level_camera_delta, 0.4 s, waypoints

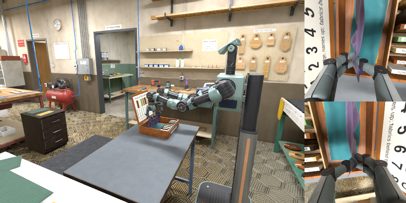R 51 524 1612, -14 99 0, -90 -13 42, 0, tips 0 -7 143, 12 6 145, -12 6 145. L -17 524 1469, -5 98 20, 89 13 -43, 0, tips 0 5 144, 12 -6 146, -12 -6 146. Base. Camera 1458, 0 24 97, 100 0 0

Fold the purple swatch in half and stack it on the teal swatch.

R491476504502500504500t500506497i500493497m500494498 L490476505502500504500t500491496i500508496m500508497 B500500500
